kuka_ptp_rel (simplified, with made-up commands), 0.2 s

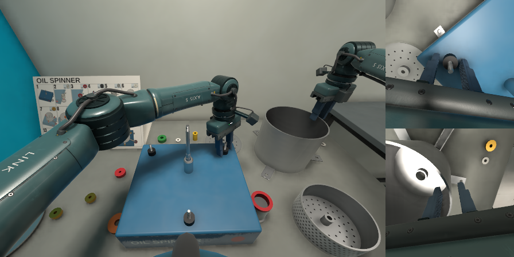R joints 103 46 -106 43 -79 92 -15, 574 -475 170, 0 0 -100, 21 -98 0, 30. L joints 90 -10 -93 51 -78 86 -79, 485 -123 105, -13 -11 -99, -64 77 0, 38. Torso joints 264. Base. Head -2 38. Camera 116 -3 484, 79 -3 -62, -3 -100 0

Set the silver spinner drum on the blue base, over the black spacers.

R: PTP_REL {A1 -1.53, A2 0.26, A3 0.07, A4 0.47, A5 -0.02, A6 -1.56, A7 0.22}
